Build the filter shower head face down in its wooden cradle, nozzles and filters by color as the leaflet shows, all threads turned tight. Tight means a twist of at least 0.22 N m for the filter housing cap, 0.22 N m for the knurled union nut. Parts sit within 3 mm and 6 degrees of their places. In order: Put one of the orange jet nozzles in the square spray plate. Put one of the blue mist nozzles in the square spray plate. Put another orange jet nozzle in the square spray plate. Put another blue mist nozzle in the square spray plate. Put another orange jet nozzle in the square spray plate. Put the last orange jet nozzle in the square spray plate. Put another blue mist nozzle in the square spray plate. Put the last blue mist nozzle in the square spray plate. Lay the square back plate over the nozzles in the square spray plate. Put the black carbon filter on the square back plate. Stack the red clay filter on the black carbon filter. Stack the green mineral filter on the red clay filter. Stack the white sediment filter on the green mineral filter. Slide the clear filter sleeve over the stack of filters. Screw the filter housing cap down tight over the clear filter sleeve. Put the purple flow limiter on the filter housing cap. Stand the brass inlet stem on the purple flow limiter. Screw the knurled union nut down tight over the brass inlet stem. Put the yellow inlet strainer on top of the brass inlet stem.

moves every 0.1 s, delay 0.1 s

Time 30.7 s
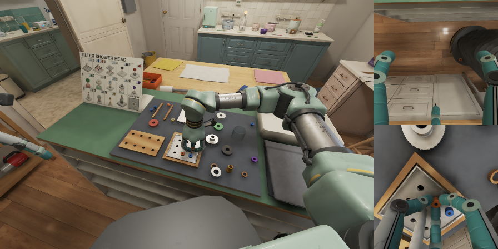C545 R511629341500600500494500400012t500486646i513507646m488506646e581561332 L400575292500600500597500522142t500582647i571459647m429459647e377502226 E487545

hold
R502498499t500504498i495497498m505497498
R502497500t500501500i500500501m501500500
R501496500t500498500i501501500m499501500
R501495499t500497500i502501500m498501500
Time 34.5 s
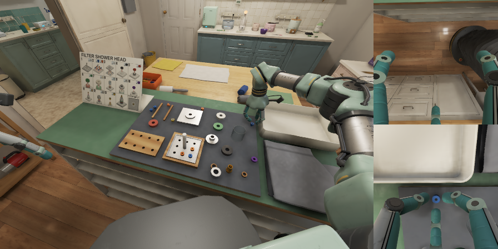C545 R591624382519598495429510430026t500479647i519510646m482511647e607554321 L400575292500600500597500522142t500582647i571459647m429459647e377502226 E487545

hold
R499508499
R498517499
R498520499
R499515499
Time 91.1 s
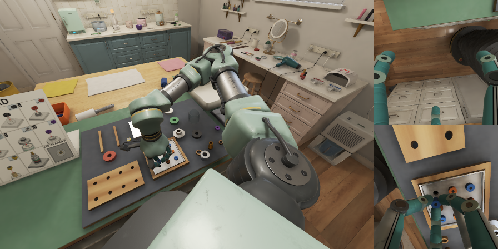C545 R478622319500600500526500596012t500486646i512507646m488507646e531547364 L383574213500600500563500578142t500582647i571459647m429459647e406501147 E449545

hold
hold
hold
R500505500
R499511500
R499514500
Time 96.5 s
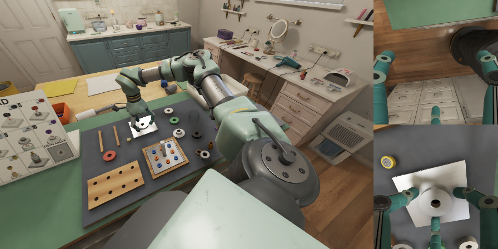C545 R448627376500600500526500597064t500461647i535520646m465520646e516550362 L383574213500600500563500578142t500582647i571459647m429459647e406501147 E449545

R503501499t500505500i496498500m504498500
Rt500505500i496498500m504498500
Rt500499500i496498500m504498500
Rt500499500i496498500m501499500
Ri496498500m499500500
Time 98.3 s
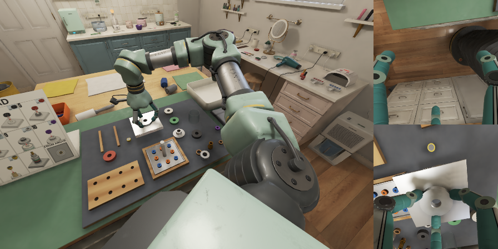C545 R461606360500600500526500596052t500467646i530517646m471517646e531537363 L383574213500600500563500578142t500582647i571459647m429459647e406502147 E449545

R538469449
R539472448
R537479449
R531496458
R523510470
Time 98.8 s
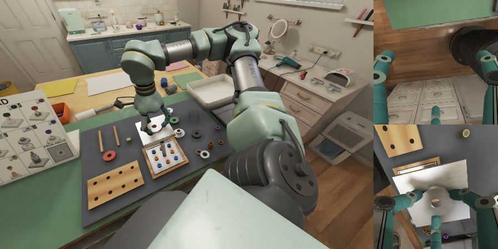C545 R476595339500600500526500596052t500467646i530517646m471517646e543532361 L383574213500600500563500578142t500582647i571459647m429459647e406501147 E449545

R513514483
R506509492
hold
hold
hold
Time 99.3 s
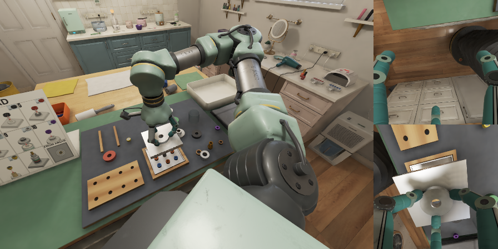C545 R482599332500600500527500596052t500467646i530517646m471517646e545534362 L383574213500600500563500578142t500582647i571459647m429459647e406501147 E449545

hold
L501499499
R501503499
R501511499
R502516498500499500500
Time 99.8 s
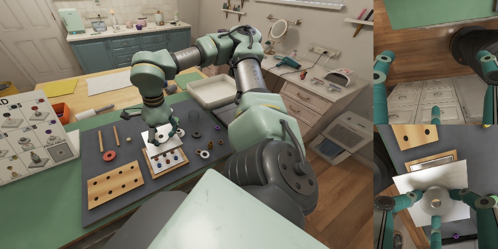C545 R482600332500600500527500596052t500467646i530517646m471517646e545534362 L383574213500600500563500578142t500582647i571459647m429459647e406501147 E449545

R502515499
R502510499
hold
hold
hold
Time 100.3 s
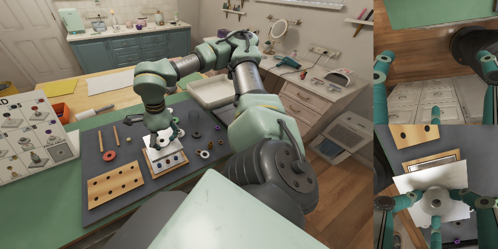C545 R482605332500600500526500597052t500467646i530517646m471517646e545537362 L383574213500600500563500578142t500582647i571459647m429459647e406501147 E449545

R501511499
R501525499
R501539499
R501545499
R501541499
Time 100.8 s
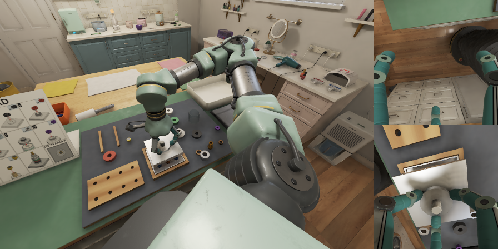C545 R482613332500600500526500597052t500467646i530517646m471517646e544541363 L383574213500600500563500578142t500582647i571459647m429459647e406501147 E449545

R501532499
R501518499t500513496i483491494e495507501
hold
hold
hold
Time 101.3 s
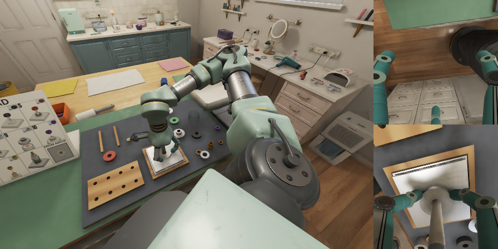C545 R482624331500600500526500597052t500467646i529518646m471517646e541547364 L383574213500600500563500578142t500582647i571459647m429459647e406502147 E449545

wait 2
Rt500507498i492495497m508495497
Rt500501500i500500501m501500500
R501498500t500498500i501501500m499501500
R501496500t500497500i502501500m498501500
R501491500t500496500i503502500m497502500
R503486500t500495500i504502500m496502500
R515483504m496502500
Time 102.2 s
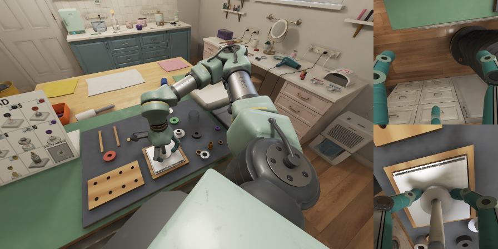C545 R482624332500600500526500597058t500463647i532519646m469519646e542547364 L383574213500600500563500578142t500582647i571459647m429459647e406502147 E449545

R531485509
R549492516500501500500
R560499522
R562504531500502500500
R558506540
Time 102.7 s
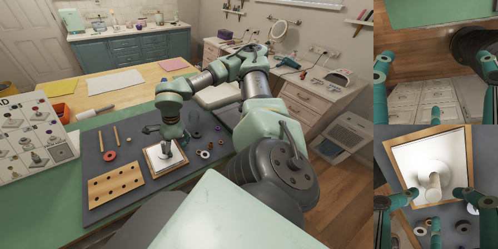C545 R495619336500600500526500596065t500459647i535521646m465521646e559547361 L383574213500600500563500578142t500582647i571459647m429459647e406502147 E449545

R549507550
R539507556
R530508555501501499500
R523508547
R515506531
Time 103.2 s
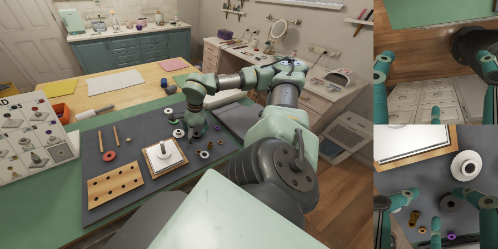C545 R513622356499600499528501596065t500459647i535521646m465521646e583554352 L383574213500600500563500578142t500582647i571459647m429459647e405502148 E449545

hold
hold
hold
hold
hold
hold
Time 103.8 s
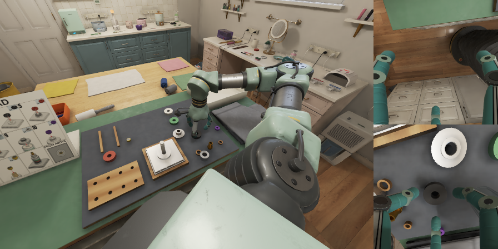C545 R517624364500600500528500596065t500459647i535521646m465521646e585555350 L383574213500600500563500578142t500582647i571459647m429459647e405502147 E449545

hold
R500498499
R499498499
hold
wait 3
R501509498t500502500i498498500m502498500
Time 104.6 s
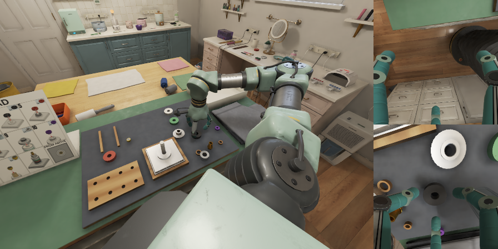C545 R517624364500600500528500596065t500459647i535521646m465521646e585554350 L383574213500600500563500578142t500582647i571459647m429459647e405502147 E449545

R501517497t500506499i492495499m507495499
R501520497t500502500i498498500m502498500
R500516498t500507498i491495498m509495498
Rt500499501i502501501m498501501
hold
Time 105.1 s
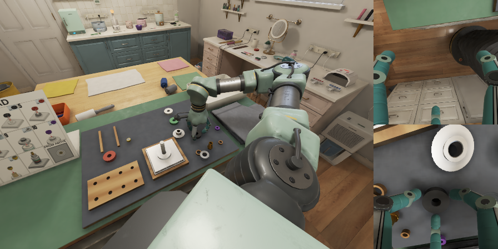C545 R517630364500600500528500596052t500465646i529517646m471517646e584555351 L383574213500600500563500578142t500582647i571459647m429459647e405502147 E449545

Rt500497501
R501499499
Ri501501500
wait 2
Rt500504500i496497500m504498500
R500499499t500505500i495497500m505497500
Rt500505500
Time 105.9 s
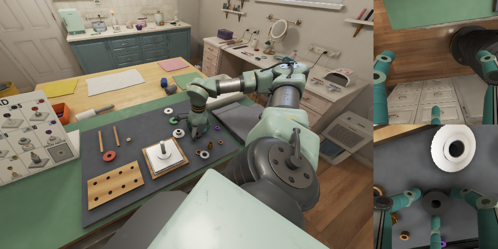C545 R517631364500600500528500596058t500463647i532519647m468518647e584555351 L383574213500600500563500578142t500582647i571459647m429459647e405502147 E449545

Rt500505500i495497500m505497500
Rt500505500i495497500m505497500
Rt500505500i495497500m501500500
R501496499t500504499i495497498m506497498
R499492498500501500500t500508497i489494495m511494495
R493482493500505500500t500511495i485491493m516491493
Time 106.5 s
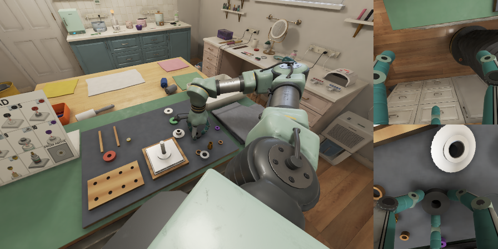C545 R516631364500600500528500596046t500469647i527516648m472516647e584555351 L383574213500600500563500578142t500582647i571459647m429459647e405502147 E449545

R485472485500509500500t500511496m515491494
R474463475500514500500
R466459467500517500500e470482515
R460457463500519500500i486493495e463476518
R458457461500520500500
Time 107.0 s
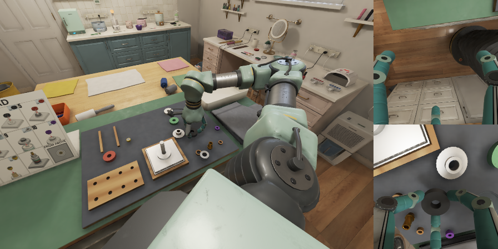C545 R509621357500600500541500591044t500470646i526515646m473515646e579552354 L383574213500600500563500578142t500582647i571459647m429459647e405502147 E449545

R458458461499520500500
R458459460499520500500
R457462460499520500500
R458468460500520500500
R464486465500518500500
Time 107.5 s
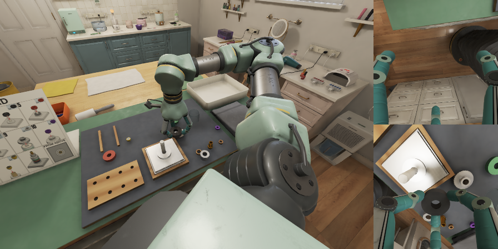C545 R492603342500600500565500576044t500470646i526515646m473515646e560540360 L383573213500600500563500578142t500582647i571459647m429459647e406501147 E449545

R473503473500515500500
R485510484499510501500
hold
R499502498
hold
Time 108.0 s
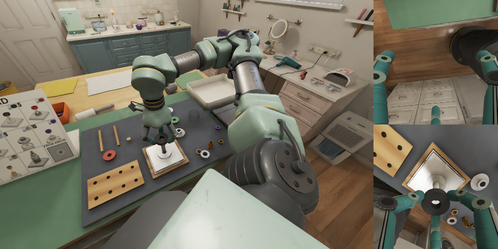C545 R482602332500600500578500562044t500470646i526515646m473515646e545537363 L383573213500600500563500578142t500582647i571459647m429459647e406501147 E449545

hold
hold
hold
hold
R502499500
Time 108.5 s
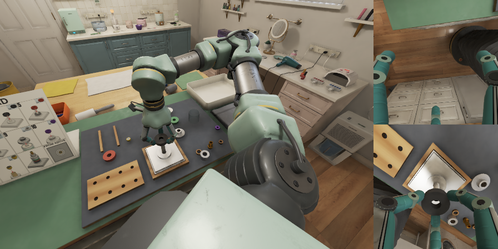C545 R481602332500600500578500562044t500470646i526515646m473515646e545537363 L383573213500600500563500578142t500582647i571459647m429459647e406501147 E449545

hold
R502499500
R501499500
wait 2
R501502499
R501504499
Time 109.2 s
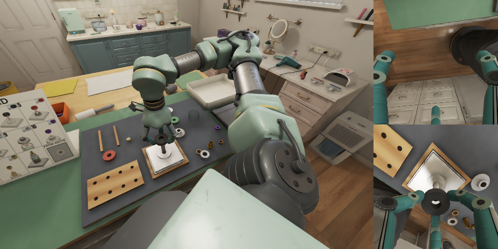C545 R482602332500600500578501562044t500470646i526515646m473515646e545538363 L383573213500600500563500578142t500582647i571459647m429459647e406501147 E449545

R502507499
R501508500
hold
R501503500
R501500499
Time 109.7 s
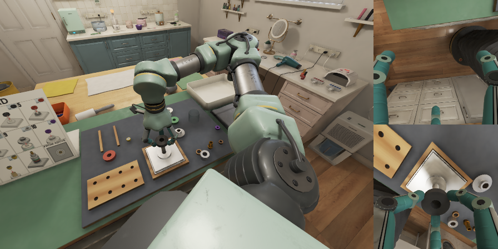C545 R482605332500600500578501562044t500470646i526515646m473515646e545539363 L383573213500600500563500578142t500582647i571459647m429459647e406501147 E449545

hold
hold
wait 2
R501509500
R501521500
R501533500
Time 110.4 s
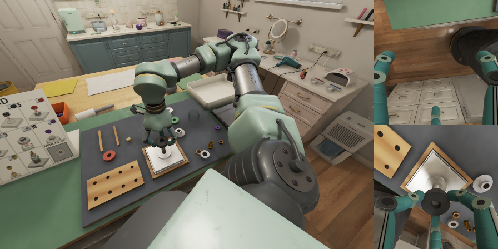C545 R482605332500600500578501562044t500470646i526515646m473515646e545539363 L383573213500600500563500578142t500582647i571459647m429459647e406501147 E449545

R501537499
R501533499
R501526499501500500500
R501515499
hold
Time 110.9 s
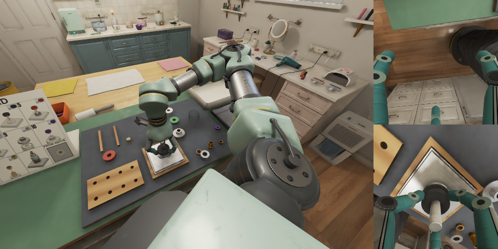C545 R482619332500600500578500562044t500470646i526515646m473515646e543546364 L383573213500600500563500578142t500582647i571459647m429459647e406501147 E449545

R501501499
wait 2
Rt500505499i493496498m507496498
R501498500t500501500i499500500m501500500
Rt500498500i501501500m499501500
R501496500t500497500i502501500m498501500
R501491499t500496500i503502500m497502500
R499485498t500495500i506503500m495503500
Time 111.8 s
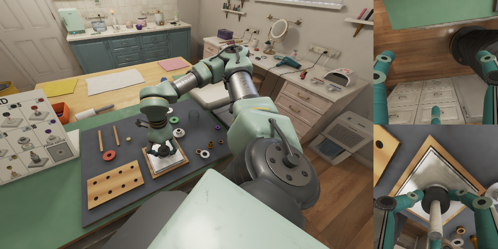C545 R482621332500600500578500562048t500468647i528516647m472516647e543547364 L383573213500600500563500578142t500582647i571459647m429459647e406501147 E449545

R489479494i505503500m496502500
R476478490500501500500t500497500e468484499
R458485483
R443495479
R434505479500501500500
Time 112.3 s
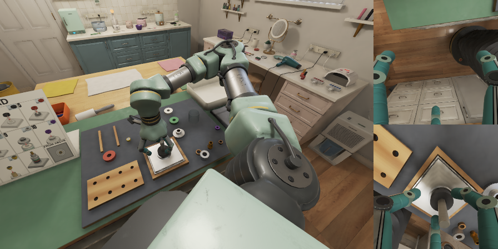C545 R475614329500600500579500562059t500462647i533519647m467519647e535543364 L383574213500600500563500578142t500582647i571459647m429459647e406501147 E449545

R431510484500502500500
R430512493
R431513501500502501500
R432513511500502501500
R434512518
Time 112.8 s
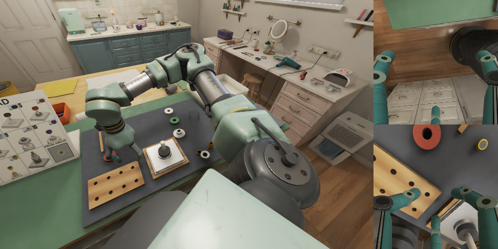C545 R448618324501600500580499560060t500462647i533519647m467519647e507545359 L383574213500600500563500578142t500582647i571459647m429459647e406502147 E449545

R442512520500501501500
R452512519500501501500
R470509513
hold
hold
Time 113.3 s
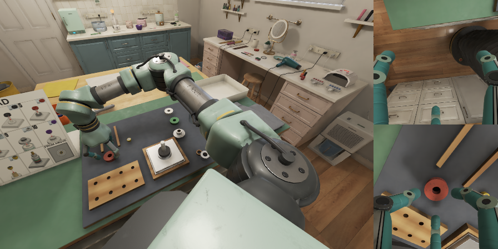C545 R424624331501600500581500558060t500462647i533519647m467519647e490549352 L383574213500600500563500578142t500582647i571459647m429459647e407502147 E449545

hold
hold
hold
hold
R501509500
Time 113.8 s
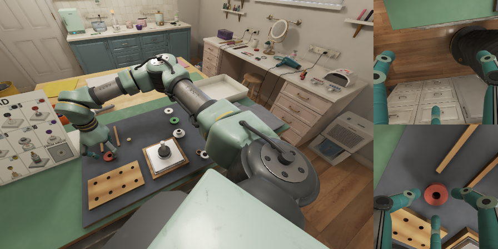C545 R423624331500600500581500558060t500462647i533519647m467519647e489550351 L383574213500600500563500578142t500582647i571459647m429459647e406502147 E449545

R501517501
R502520501
R502515501
R501508500
hold
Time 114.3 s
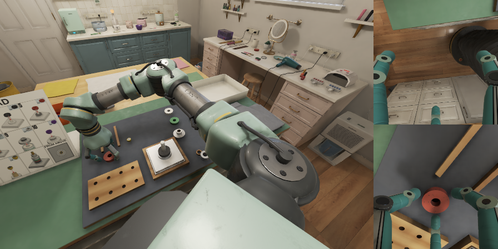C545 R423630331500600500581500558060t500462647i533519647m467519647e489553351 L383574213500600500563500578142t500582647i571459647m429459647e406502147 E449545

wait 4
R502499500
R503498500
hold
hold
hold
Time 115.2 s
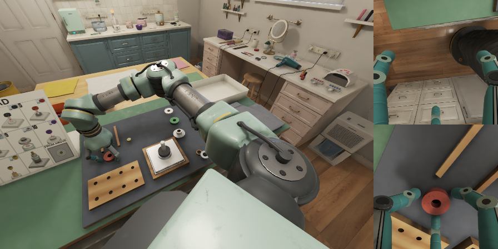C545 R423631331500600500581500558060t500462647i533519647m467519647e489554351 L383574213500600500563500578142t500582647i571459647m429459647e406502147 E449545

hold
R501500500t500505500i495497500m505498500
hold
Rt500505500m505498500
Rt500505500i495497500m504497500
Rt500505500i495497500m504497500
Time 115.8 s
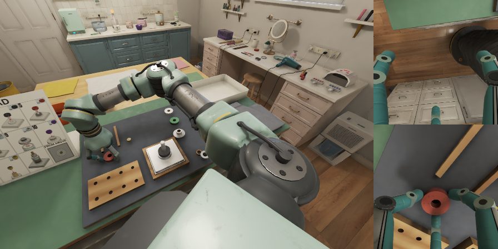C545 R423631331500600500581500558048t500468647i528516647m472516647e489554351 L383574213500600500563500578142t500582647i571459647m429459647e406502147 E449545

Rt500505500i495497500m504497500
R502496500t500503499i496498499m504498499
R504493500t500507497i491494496m509495496
R515486500t500511496i486491494m514492494
R528478500i485491494m514492494
R542471500t500511496i486492494
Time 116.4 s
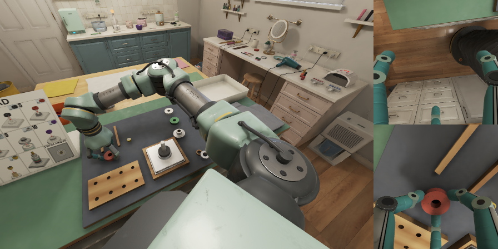C545 R425629331500600500581500558044t500470646i526515647m474515646e490553352 L383574213500600500563500578142t500582647i571459647m429459647e407502147 E449545

R552466500
R557464500
R559463500i486493494
R559463500
R560463500
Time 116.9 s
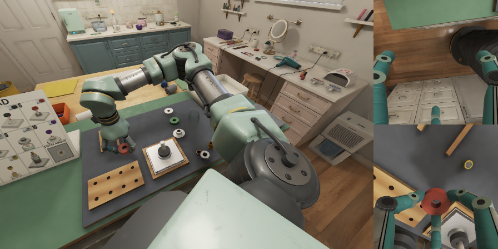C545 R446615332499600500581500558044t500470646i526515646m475515646e507544359 L383574213500600500563500578142t500582647i571459647m429459647e406502147 E449545

R560463500
R560464500
R561467499
R559474499
R550490499
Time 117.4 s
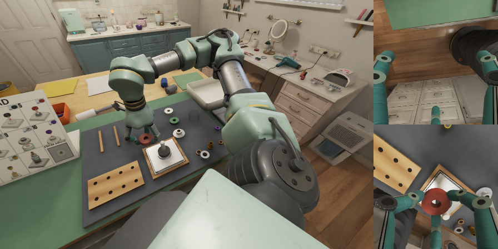C545 R470601332499600500581500558044t500470646i526515646m475515646e531536363 L383574213500600500563500578142t500582647i571459647m429459647e406502147 E449545

R537506499
R522512499
hold
R503503500
Rm512491495
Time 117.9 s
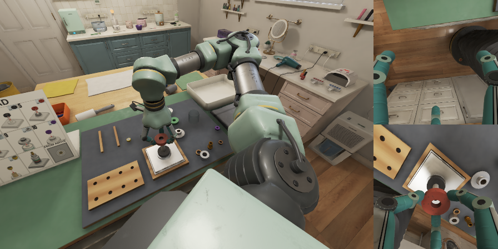C545 R482602332500600500581500558044t500470646i526515646m475515646e545538363 L383574213500600500563500578142t500582647i571459647m429459647e406502147 E449545

R501499499
hold
R501500499
R501503499
R501506499
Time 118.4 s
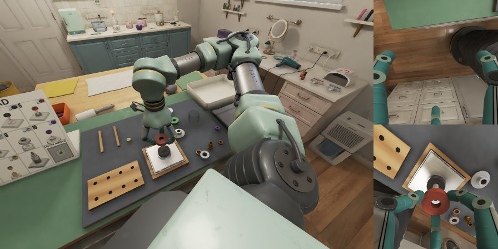C545 R482603332500600500581500558044t500470646i526515646m474515646e545538363 L383574213500600500563500578142t500582647i571459647m429459647e406502147 E449545

R502508499
R501507499
hold
R501502500
hold
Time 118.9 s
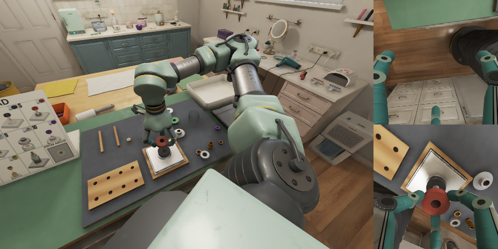C545 R482606332500600500581500558044t500470646i526515646m474514646e545540363 L383574213500600500563500578142t500582647i571459647m429459647e406502147 E449545

hold
hold
R501507499
R501516499
R501525499
R501528499
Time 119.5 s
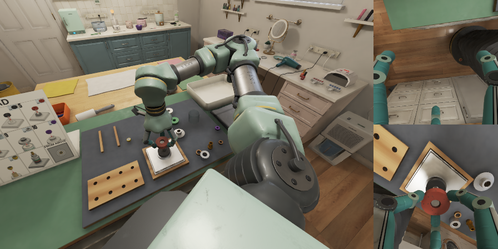C545 R482608332500600500581500558044t500470646i526515646m474514646e544541363 L383574213500600500563500578142t500582647i571459647m429459647e406502147 E449545

R501526499
R501520499
R501512499
hold
hold
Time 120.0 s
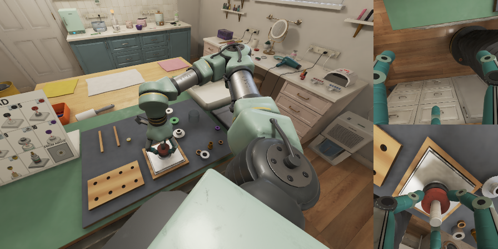C545 R482618332500600500581500558044t500470646i526515646m474514646e543546364 L383574213500600500563500578142t500582647i571459647m429459647e406502147 E449545

hold
R501499500t500506498i493496498m507496498
R501498500t500501500i499500500m501500500
R501497500t500498500i501501500m499501500
R501496499t500497500i502501500m498501500
R501491499t500496500i503502500m497501500
R501485501t500495500i505503500m495503500
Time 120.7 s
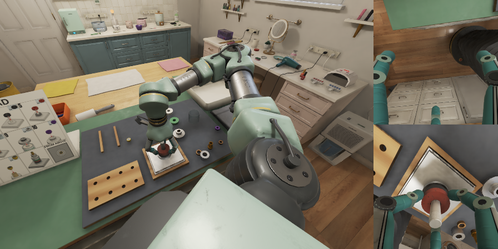C545 R482618332500600500581500558048t500468646i528516646m472516646e543546364 L383574213500600500563500578142t500582647i571459647m429459647e406502147 E449545

R502480511
R504480524
R506488541t500499500
R508499554
R509508562
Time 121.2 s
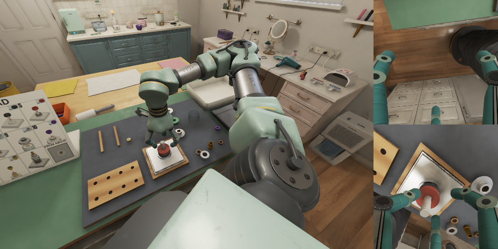C545 R483612338500600500581500558059t500463646i532519647m468519647e548544363 L383574213500600500563500578142t500582647i571459647m429459647e406502147 E449545

R510514565
R510516565e511505498
R510517565501499500500
R509516564
R508516563
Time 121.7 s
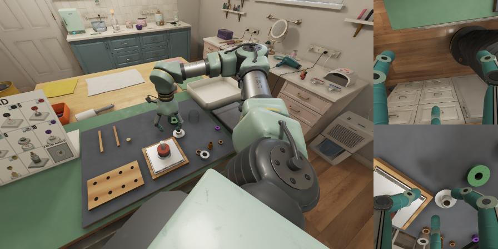C545 R486617364500600499581500558059t500463646i533519647m468519647e555545362 L383574213500600500563500578142t500582647i571459647m429459647e406501147 E449545

R508516555
R506515546
R505510529
hold
hold
